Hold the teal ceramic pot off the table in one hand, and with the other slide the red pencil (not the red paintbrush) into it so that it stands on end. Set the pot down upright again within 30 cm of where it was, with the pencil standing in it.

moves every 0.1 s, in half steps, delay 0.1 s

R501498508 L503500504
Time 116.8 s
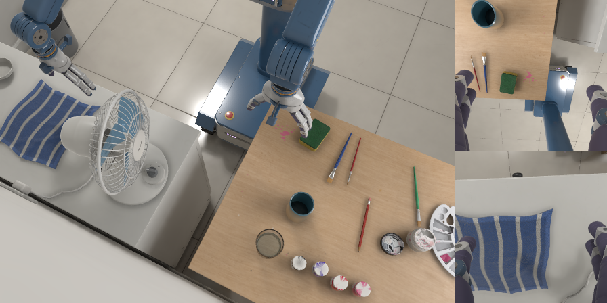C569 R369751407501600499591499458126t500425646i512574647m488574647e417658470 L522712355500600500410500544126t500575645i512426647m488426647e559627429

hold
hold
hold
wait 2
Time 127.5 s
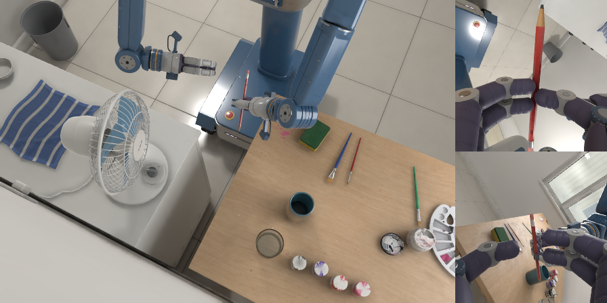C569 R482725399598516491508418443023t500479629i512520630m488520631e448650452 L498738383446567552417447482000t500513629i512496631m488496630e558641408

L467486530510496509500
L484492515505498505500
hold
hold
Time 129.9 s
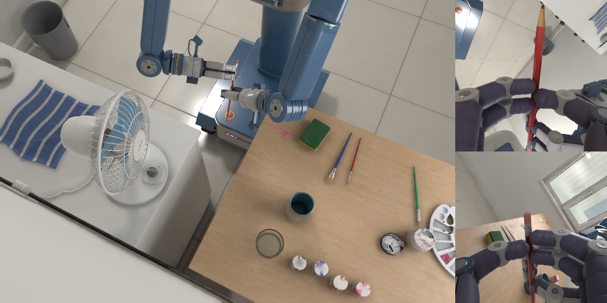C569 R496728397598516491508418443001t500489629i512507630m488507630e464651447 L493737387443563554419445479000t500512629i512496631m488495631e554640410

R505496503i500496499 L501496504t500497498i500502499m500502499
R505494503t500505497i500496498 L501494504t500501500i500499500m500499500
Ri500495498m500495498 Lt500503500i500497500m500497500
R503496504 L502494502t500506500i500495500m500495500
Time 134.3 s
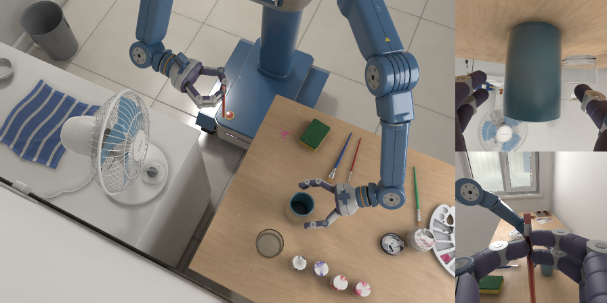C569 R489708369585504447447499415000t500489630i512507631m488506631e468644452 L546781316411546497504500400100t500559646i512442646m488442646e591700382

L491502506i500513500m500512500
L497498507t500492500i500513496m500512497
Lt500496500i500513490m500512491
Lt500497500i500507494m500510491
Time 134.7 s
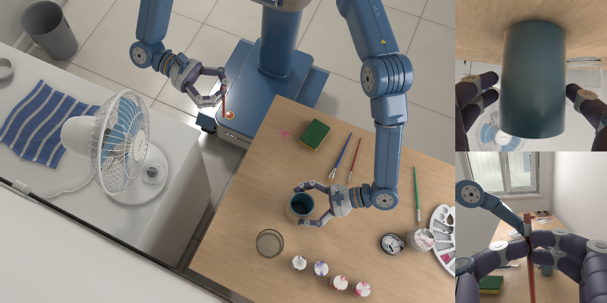C569 R489708369585504447447499415000t500489630i512507631m488506631e468644452 L544782316411546497504500400072t500547646i512459643m488458644e590700382

Lt500495496i500501498
Lt500501500i500501500m500500501
Lt500495500i500507499m500504502
Lt500488501i500513498m500510501
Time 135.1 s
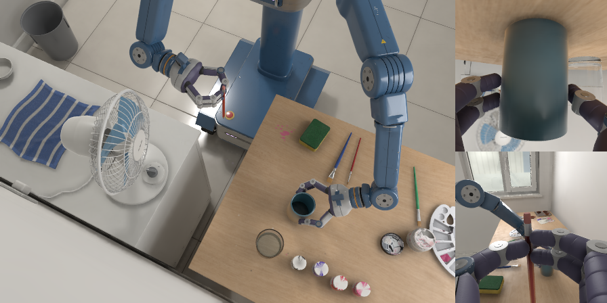C569 R489708369585504447447499415000t500489630i512507631m488506631e468644452 L544782316411546497504500400069t500547645i512461640m488461640e590700382

Lt500484500m500512499
Lt500483499i500512496m500511497
Lm500510496
hold
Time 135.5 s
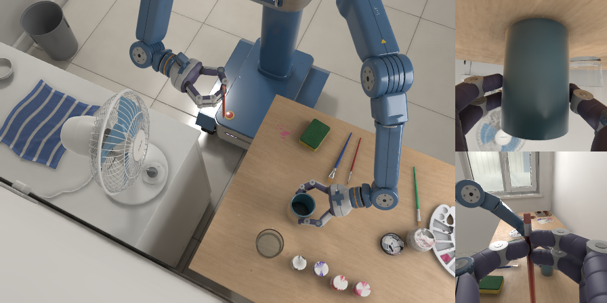C569 R489708369585504447447499415000t500489630i512507631m488506631e468644452 L544782316411546497504500400065t500546646i512464639m488464639e590700382

L505488507t500483498
L503480508
L496468513
L488456522
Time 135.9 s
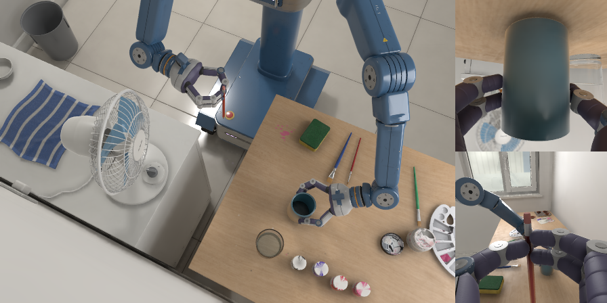C569 R489708369585504447447499415000t500489630i512507631m488506631e468644452 L543779317411546497504500400065t500546646i512464638m488464638e591697382

L472454539
L454460554
R503498506 L442468567
L437474571
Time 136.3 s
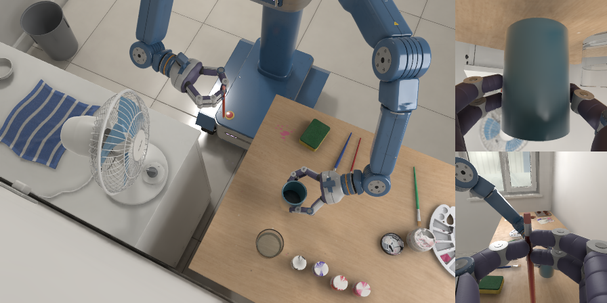C569 R489708369585504447447499415000t500489630i512507631m488506631e468644452 L533772327411546496504500400065t500546646i512464638m488465638e593682385

L435476574
L435476574500498500500
L435476574
L435478574
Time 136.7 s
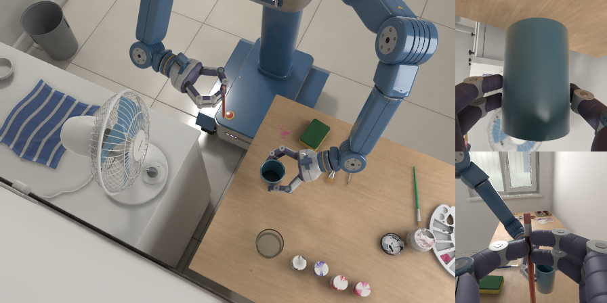C569 R489708369585504447447499415000t500489630i512507631m488506631e468644452 L518767341411546495505500400065t500546646i512464638m488465638e590671387

L435478574
L433478574
L435476572
L435476572
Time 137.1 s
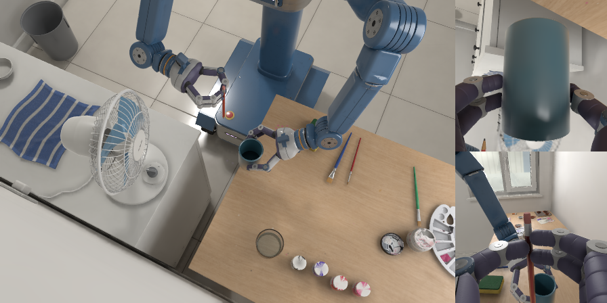C569 R489708369585504447447499415000t500489630i512507631m488506631e468644451 L503763356412547495505500400065t500546646i512464638m488465638e578662390

L437478570i500510498m500508499
L444480562
L459486547
L475490531
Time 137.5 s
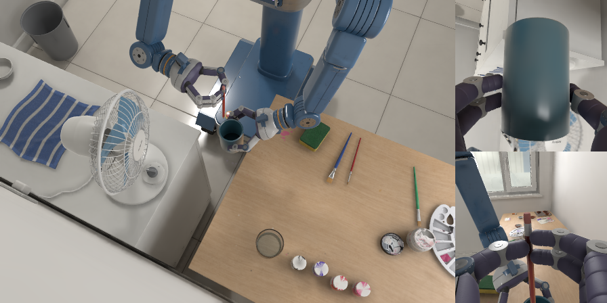C569 R489708369585504447447499415000t500489630i512507631m488506631e468644452 L490760368412547495505500400065t500546646i512464638m488464638e560655395

L490492516
hold
L503496504
hold
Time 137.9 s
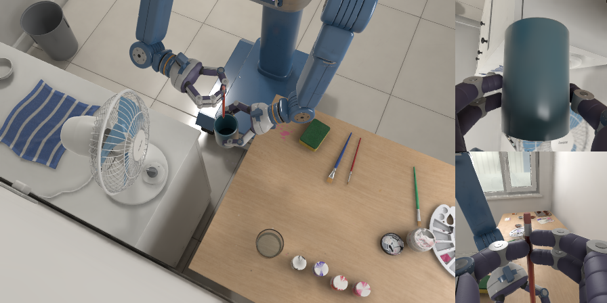C569 R489708369585504447447499415000t500489630i512507631m488506631e468644452 L489759370411546495505500400065t500546646i512464638m488464638e558654397

R503498506
R505508503 L503498504500498500500
R508520501
R510540500
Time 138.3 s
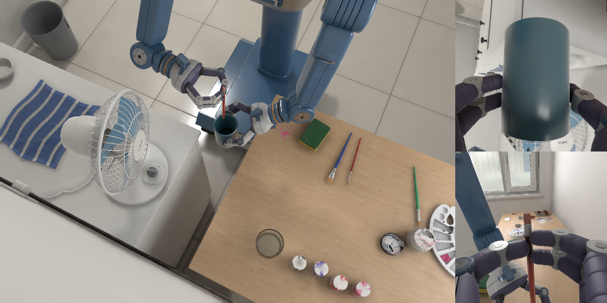C569 R489710368585504447447499415000t500489630i512507631m488506631e468646450 L489759370412546495506500400065t500546646i512464638m488464638e557654397

R510558500
R510572498
R510576500
R511574502
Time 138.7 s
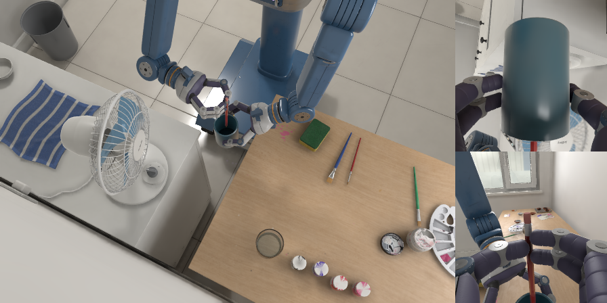C569 R491723368585504447447499415000t500489630i512507631m488506631e466652445 L489759370412546495506500400065t500546646i512464638m488464638e557654397

R509564503
R507550503
R505536503
R503520506
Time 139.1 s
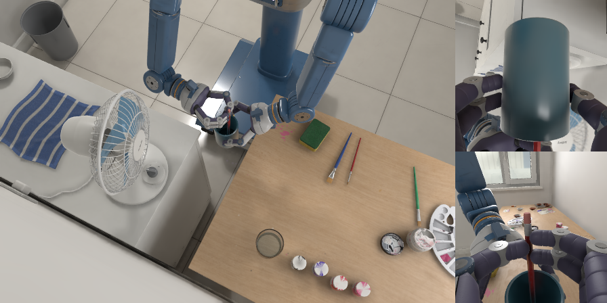C569 R492737367585504447447499415000t500489630i512507631m488506631e463664439 L489759370412546495506500400065t500546646i512464638m488464638e557654397

R503510506t500508495i500494496m500493495
R503504504t500503499i500498499m500497499
R505502503t500499500i500501500m500501500
Rt500497500i500503500m500503500
